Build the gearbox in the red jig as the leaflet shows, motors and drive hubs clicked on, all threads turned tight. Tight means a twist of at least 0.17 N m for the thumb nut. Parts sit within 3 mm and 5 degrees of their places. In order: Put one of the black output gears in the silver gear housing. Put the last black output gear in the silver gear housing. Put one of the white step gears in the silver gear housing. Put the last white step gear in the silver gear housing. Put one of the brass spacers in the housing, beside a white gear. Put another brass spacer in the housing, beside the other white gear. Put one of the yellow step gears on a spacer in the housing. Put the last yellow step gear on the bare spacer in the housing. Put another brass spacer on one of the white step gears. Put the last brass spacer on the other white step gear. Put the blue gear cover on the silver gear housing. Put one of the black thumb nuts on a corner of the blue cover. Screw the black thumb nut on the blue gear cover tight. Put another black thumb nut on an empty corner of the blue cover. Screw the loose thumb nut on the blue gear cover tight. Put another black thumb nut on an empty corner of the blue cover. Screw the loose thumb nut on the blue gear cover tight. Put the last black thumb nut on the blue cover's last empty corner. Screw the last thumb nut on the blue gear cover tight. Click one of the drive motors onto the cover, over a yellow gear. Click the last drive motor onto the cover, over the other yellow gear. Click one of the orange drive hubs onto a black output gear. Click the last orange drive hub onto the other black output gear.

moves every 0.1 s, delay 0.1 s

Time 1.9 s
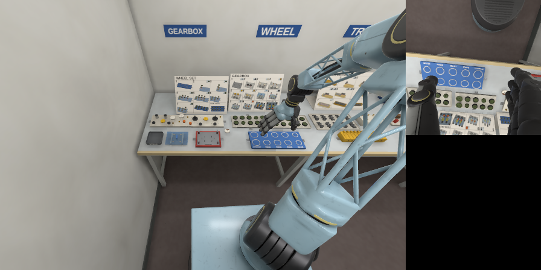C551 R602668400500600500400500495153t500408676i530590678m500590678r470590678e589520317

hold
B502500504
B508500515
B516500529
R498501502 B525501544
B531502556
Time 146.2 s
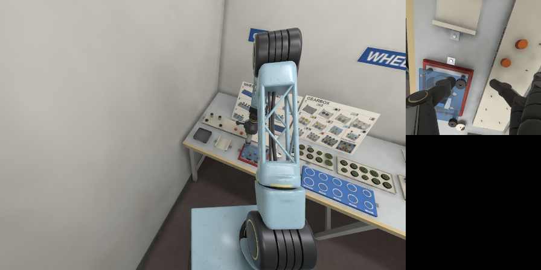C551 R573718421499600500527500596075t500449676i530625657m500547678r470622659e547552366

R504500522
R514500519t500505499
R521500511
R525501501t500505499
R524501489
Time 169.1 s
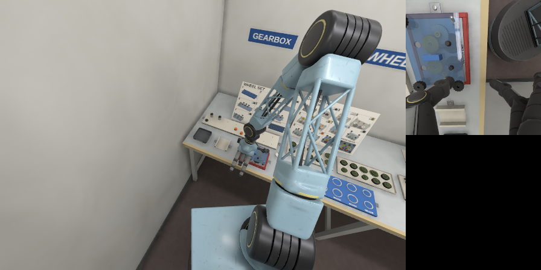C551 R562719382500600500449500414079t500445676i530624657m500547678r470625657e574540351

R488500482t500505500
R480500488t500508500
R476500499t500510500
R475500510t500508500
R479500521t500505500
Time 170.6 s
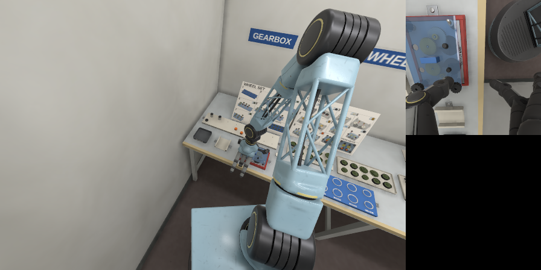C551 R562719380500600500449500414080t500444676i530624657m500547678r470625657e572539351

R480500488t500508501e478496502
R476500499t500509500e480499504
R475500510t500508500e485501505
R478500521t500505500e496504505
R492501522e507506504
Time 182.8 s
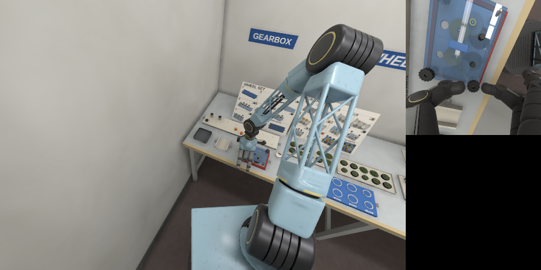C551 R564723392499600497488497401031t500472657i530613666m500526659r470613666e585548355

Ri500508493r500508493
Ri500505496
Rr500503497
hold
hold
hold
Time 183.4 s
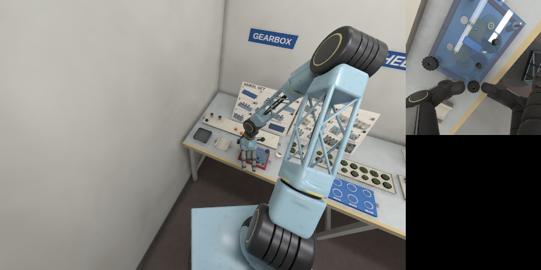C551 R564723392500600497507497400031t500472657i530625657m500526660r470624657e588549354

hold
R500501499
hold
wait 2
R499499500500498500500t500503501m500496500
R499499500500497500500t500505501m500495500
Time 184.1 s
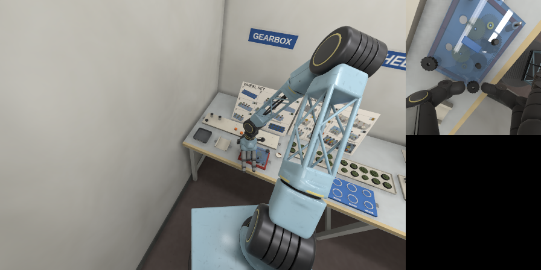C551 R564724392500600497507497400031t500472657i530625657m500526660r470624657e588549355

Rt500505500m500495500
Rt500504500m500495500
Rt500503500m500495500
Rt500498499m500499499
Rt500504497i500497502m500491495r500497503
R500500500t500509494i500494505m500482489r500494505
Rt500514492i500493506m500477486r500493506
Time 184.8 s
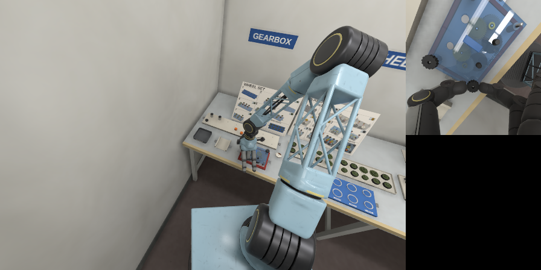C551 R564723392500600497509497400022t500476658i530624658m500520660r470624657e588549354

Rt500513493i500492506r500492506
R500499500500505500500t500514494i500492506m500477488r500492506
R500499500500513500500t500514494i500492506r500492506
R499499500500524500500i500492505r500492505
R499499500500531500500t500514493i500492505m500477487r500492505
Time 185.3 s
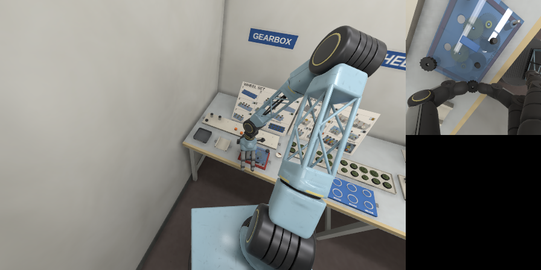C551 R564724392500600497501497400017t500477657i530613666m500518659r470613666e587549355

R500499500500523500500i500492505r500492505
Ri500492505r500492505
Ri500492504r500492505
Ri500495503r500492504
Rt500511495i500498501m500482491r500496502
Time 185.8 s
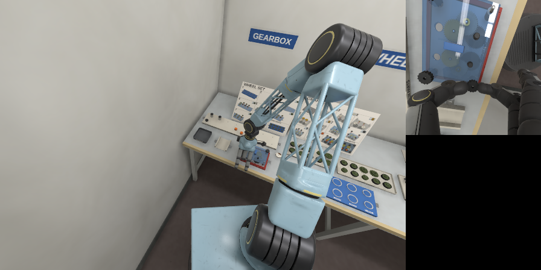C551 R563723392499600497472497404017t500478657i530601674m500518660r470601673e584548355

R500500500500500500500t500504498i500502499m500493497r500502499
R500500500500499500500t500499500i500503498m500499500r500505497
Rm500500499
Rt500499500i500502499m500500499
R500500500500500500500t500499500m500500499
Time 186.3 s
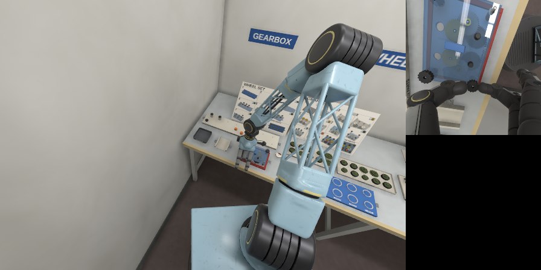C551 R563723392499600497474497404020t500476657i530601673m500519660r470601673e584548355

Rt500497500m500502500
Rt500493500i500507496m500508500r500508496
R500499500t500488502i500514491m500512500r500513492
R500495500t500492501i500516489m500509500r500515490
R500490500t500497500i500514490r500514489
R497487504500499500500i500510492m500501500r500511492
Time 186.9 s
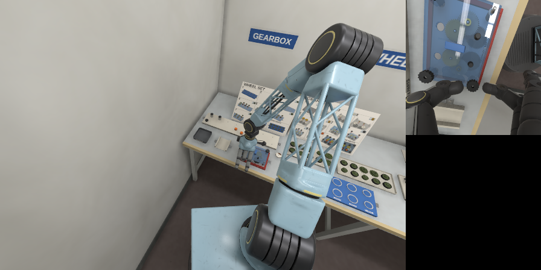C551 R563723392499600497474497404040t500467658i530613666m500530660r470613666e584547354

R492489511500498500500i500506494r500507494
R484493523500497500500i500503497r500504497
R476496534500495500500i500504496
R469499543499493500500i500505496
R465500549500493500500
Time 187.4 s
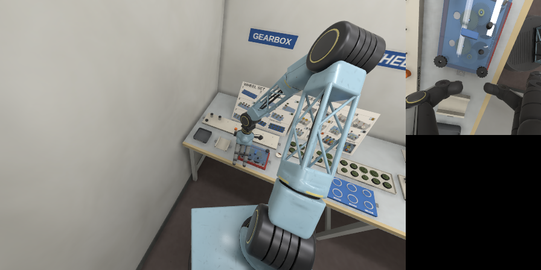C551 R558718400499600497478497403041t500467657i530620661m500531660r470625657e584547355

R463501552500493500500i500504496
R463500552501492500500i500501499
R463500551501492500500
R464500551501492500500
R463500552501492500500
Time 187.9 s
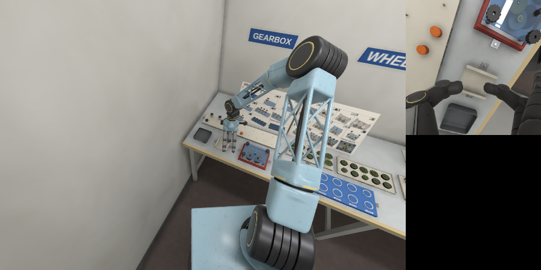C551 R539718426500600496491496400041t500467657i530625657m500531660r470625657e578560366

R463501552501493500500
R463501552501493500500
R464501551501492500500
R464500551501492500500
R465501550501493500500
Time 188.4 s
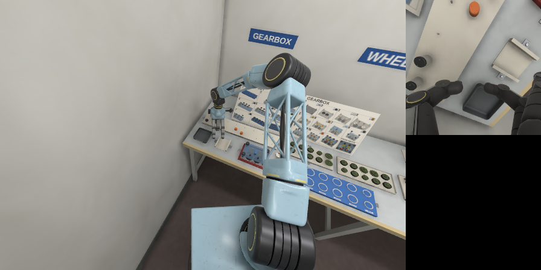C551 R520718453500600495505495400041t500467657i530624657m500531660r470625657e567577378

R468504544502494500500
R474507537502494500500
R483509524
R491510514501498500500
R497509506
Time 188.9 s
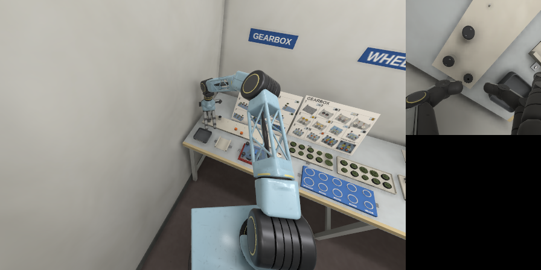C551 R506720473500600495516495401041t500467657i530624657m500531660r470625657e553596386

R500506502
hold
R500500500501500500500
hold
hold
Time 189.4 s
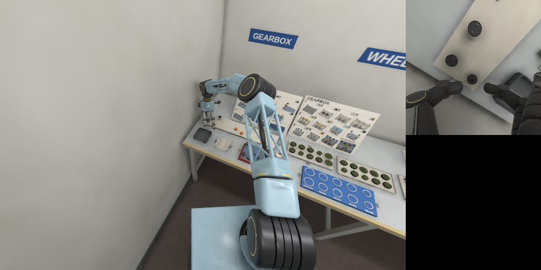C551 R505723475501600496517496401041t500467657i530624657m500531660r470625657e551599387

R501505500t500502501m500498500
R501511500t500505501m500495500
R501515500
R500515500t500505500m500495500
R500511499m500495500
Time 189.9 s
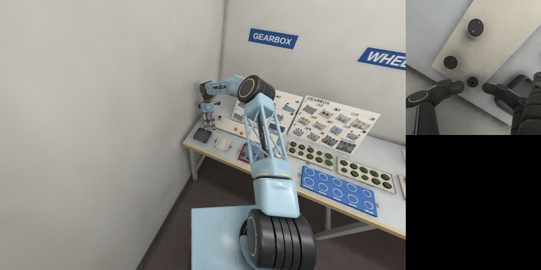C551 R505726475501600496517496401034t500470658i530624657m500527660r470625657e551601387

R500507500t500503500m500495500
R500502500t500503500m500495500
R500501500t500503500m500495500
Rt500504499m500495500
Rt500499499m500499500
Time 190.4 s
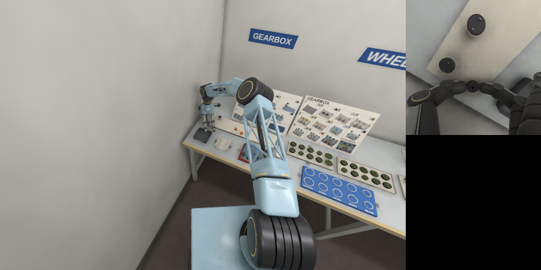C551 R505730475501600496517496401024t500474658i530624657m500521660r470625657e551604388

Rt500501498i500498502m500498498r500498501
Rt500500499i500495504r500496504
Rt500502499i500494505m500496498r500494505
R500499500i500495504r500492506
R500494500i500494505m500497500
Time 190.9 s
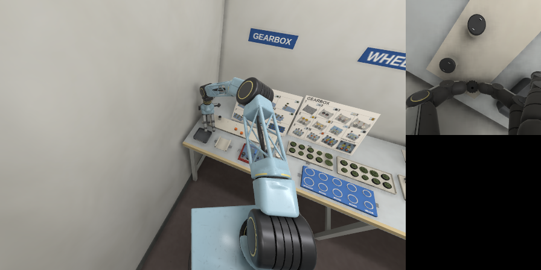C551 R505730475501600497517497401022t500475658i530620661m500520659r470621660e551604388

R500486499i500494505r500494504
R504475495r500495503
R509468490t500503500i500499501m500497499r500496503
R521471479i500501499
R530481468i500503498
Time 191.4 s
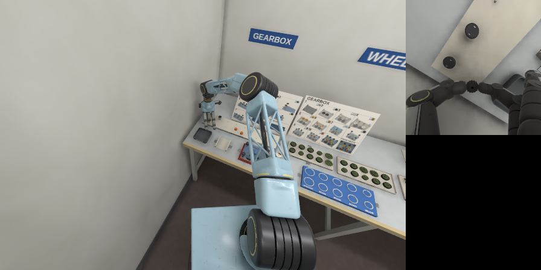C551 R507721473501600497517497401021t500475658i530614666m500519660r470612667e554596386

R539491459
R542496454
R544499452
R544500452
R544500452
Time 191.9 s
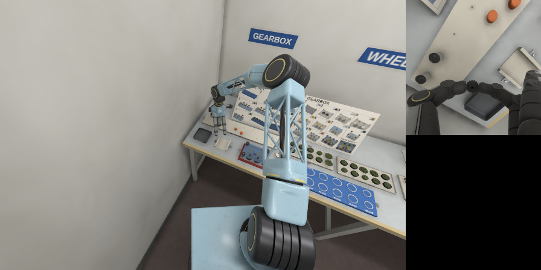C551 R525716453501600498517498401021t500475658i530615665m500519660r470610668e570575377

R545500452
R545499452
R544499452
R544500452
R544500452
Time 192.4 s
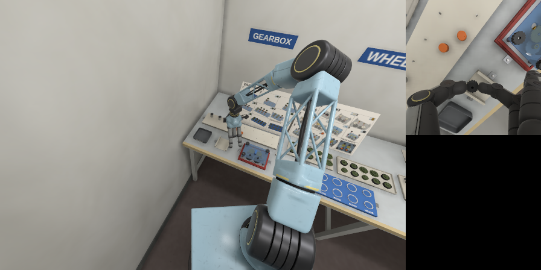C551 R548716428501600498517498401021t500475658i530615665m500519660r470610668e585560364

R544500452
R544499452
R544500452
R544500452
R543500453
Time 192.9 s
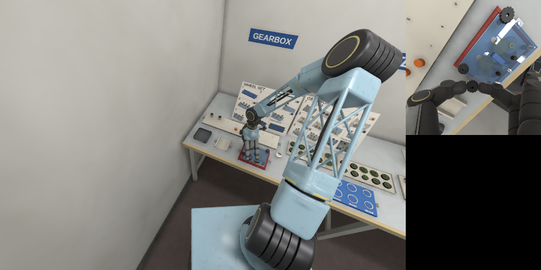C551 R571716403501600497517497401021t500475658i530615665m500519660r470610668e597549350

R543500454
R538500458e530493469
R532501464e528497473
R523504474
R514506485
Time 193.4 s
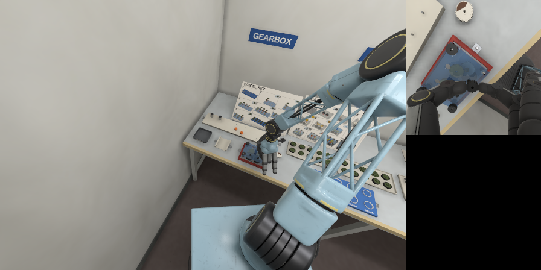C551 R591716381501600497517497401021t500475658i530615665m500519660r470610668e609544336

R506506494
R503504498
hold
R499501500
hold
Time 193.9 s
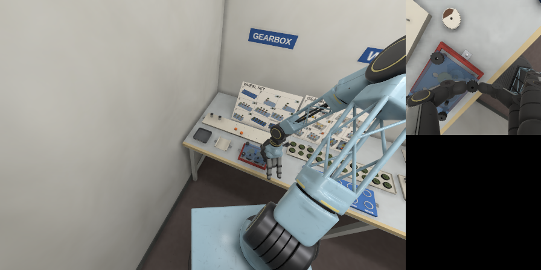C551 R595719377501600497517497401021t500475658i530615665m500519660r470610668e612545334

hold
R500503499
R500506499
R500508499
R500507499
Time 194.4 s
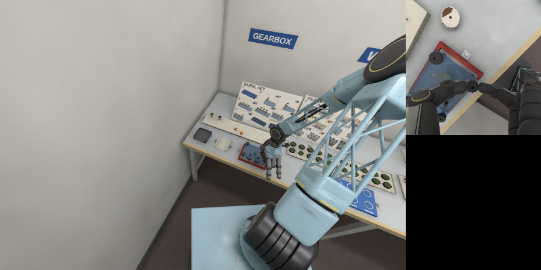C551 R595720377501600496517496401021t500475658i530615665m500519660r470610668e611546336

R499506499
R500504500500501500500
R500502500500506500500
R500500500501513500500
R500500500500523500500
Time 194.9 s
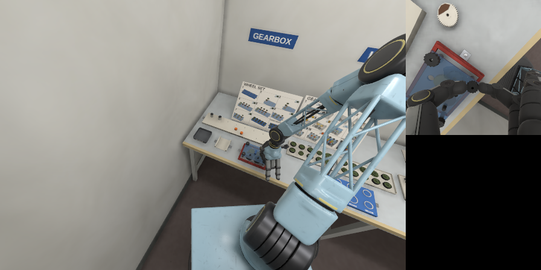C551 R595722377501600496514496401021t500475658i530615665m500519660r470610668e611547338

R499500500500531500500
R499500500500535500500
R499500500500535500500t500501499m500496498
R499500500500535500500
R499500500500533500500
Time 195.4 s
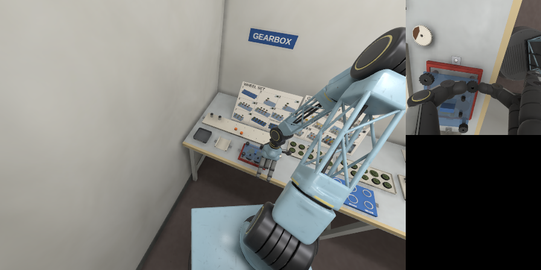C551 R594722377499600497462497408020t500476658i530615665m500519660r470610668e606545340

R499500501500521500500
R500500501500508500500
hold
hold
Rt500501500i500501499m500497499
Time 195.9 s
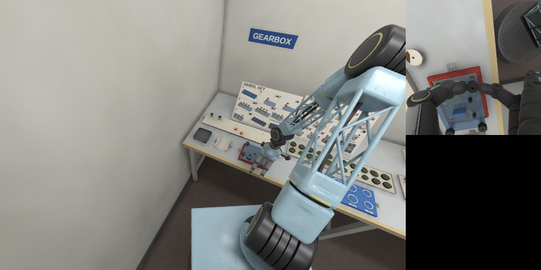C551 R594723377498600498435497424021t500475658i530615665m500519660r470610668e602544342

R500500500500498500500m500499500
Rt500499500i500501500m500501500
R500499500i500501499
R500496500500500499500t500498500m500501500
R500493500501501499500m500501500
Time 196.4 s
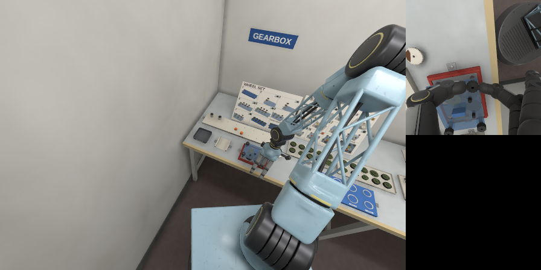C551 R594722377498600498436497423023t500475658i530614666m500520660r470610668e603544341

R499491500502501499500t500496500i500500501m500503500
R499491499502501499500t500494500i500504497m500508500r500505497
R497493496501501499500t500491501i500506495m500511500r500509493
R495497494500501499500t500489503i500507494m500512501r500510492
R494500493t500488508i500505496m500512506r500509493
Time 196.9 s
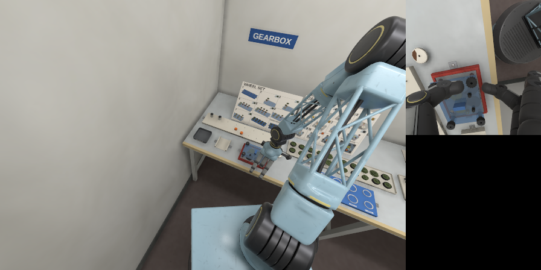C551 R593718376500600500435500424038t500468658i530617664m500529660r470616664e599540340

R493500493t500488513i500505496m500512512r500506495
R494500493t500489515i500505496m500510515r500504497
R496500495i500504496m500504510
Rm500505507r500503497
Rt500498502m500503503r500502498
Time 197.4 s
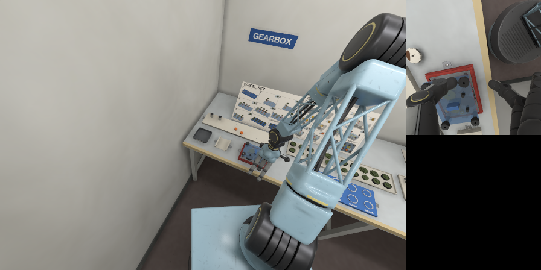C551 R591719373500600500435500424069t500452675i530623658m500544676r470623658e595539341

hold
Rt500501499r500502498
Rt500501499r500503497
hold
R500500498
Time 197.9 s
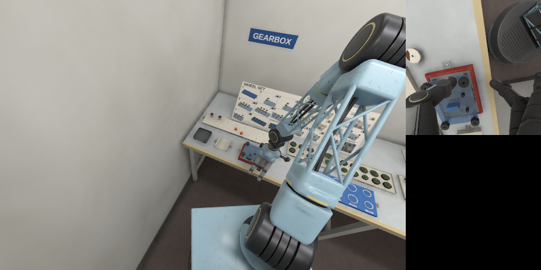C551 R591719373500600500435500424073t500451676i530625657m500547678r470623659e594539341

R501500490
R501500480500499500500
R497500476
R491500478
R484500485
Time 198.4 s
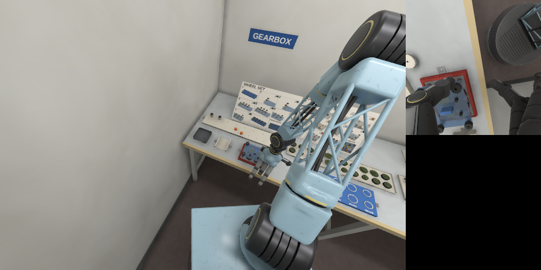C551 R591719367500600501435500424077t500447676i530625657m500547678r470623659e593537340

R478500492t500507500
R476500504t500507500
R477500514500498500500t500506500
R487500521
R498500522t500499500
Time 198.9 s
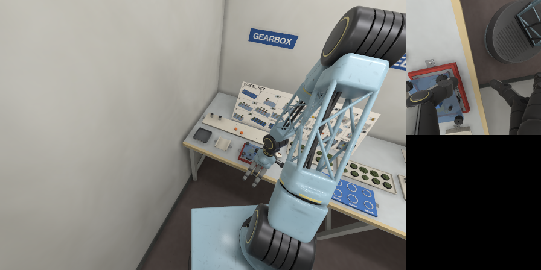C551 R581719365500600500434500425070t500454676i530625657m500547678r470623659e583536344

R509500519t500497500
R516501515t500494501
R521501507t500491501
R523501497t500490501
R521500486t500492500
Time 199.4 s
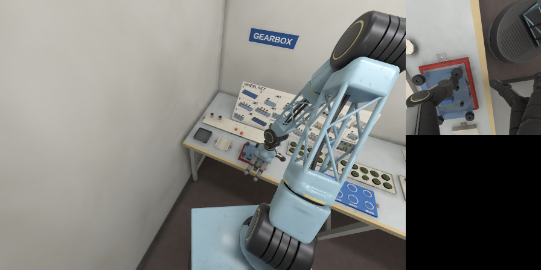C551 R586719373500600500436500423073t500452676i530625657m500547678r470623659e590538343

R513500480
R502500478
R493500479t500503500
R485500485t500505500
R478500491t500509500
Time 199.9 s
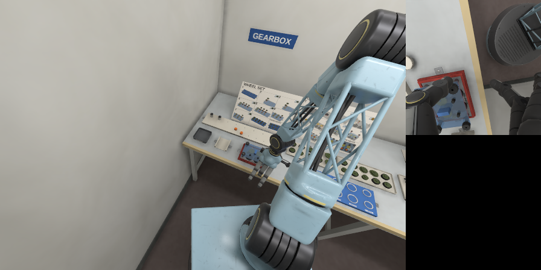C551 R590719365500600500435500424082t500442676i530625657m500547678r470623659e591537341

R476499503t500510500
R477499514t500509500
R484500524t500505500
R497501523
R509500519t500498500
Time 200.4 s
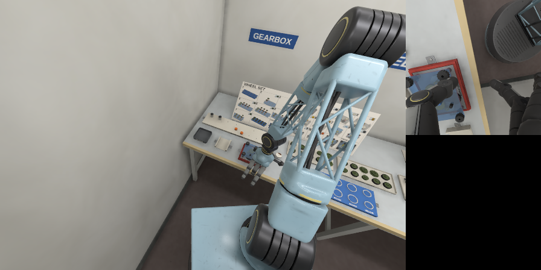C551 R581719368500600500434500424069t500455676i530625657m500547678r470623659e583536344

R516500514t500495500
R521500506t500492501
R523500497t500491501
R521500486t500493501
R513501479t500497500
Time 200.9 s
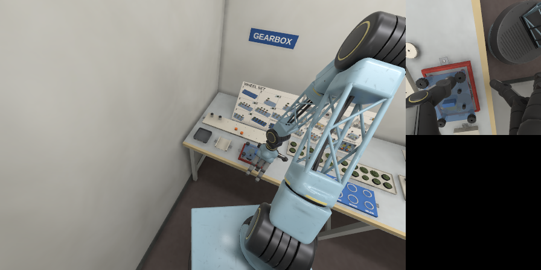C551 R589719372500600500436500423076t500448676i530625657m500547678r470623659e592538342

R502500478t500500499
R493500479t500503500
R484500485t500505500
R478500491t500509500
R475500503t500511500
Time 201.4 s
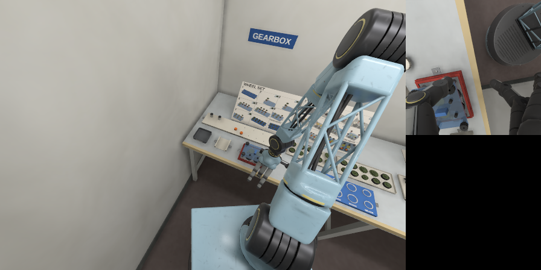C551 R588719363500600500434500425081t500443676i530625657m500547678r470623659e589536341

R476500514t500509499
R483500524
R497500523e507504501
R510500518t500497500
R515500514t500495501
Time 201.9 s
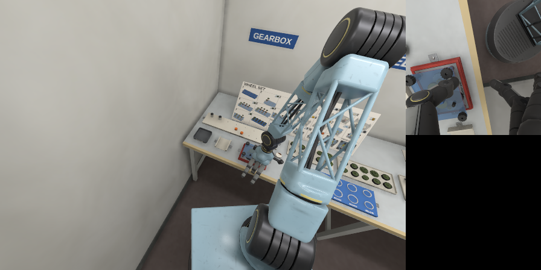C551 R581719370500600500435500424067t500457675i530625657m500547678r470623659e584537345

R520500506t500492501
R523500497t500491501
R520501485t500493501
R512501479
R502500478
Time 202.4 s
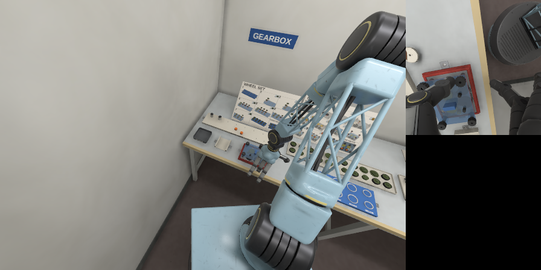C551 R590719370500600500436500423078t500446676i530625657m500547678r470623659e592538341

R493500479t500503500
R484500483t500505500
R478500490t500509500
R475499503t500511500
R477500514t500509499
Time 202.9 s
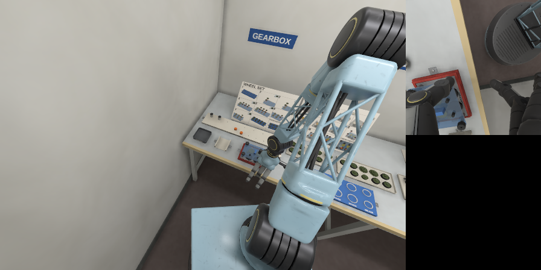C551 R587719362500600500434500425079t500446676i530625657m500547678r470623659e586536343

R483500524
R496501522
R509500518t500497500
R516500514t500495501
R523500508t500493501
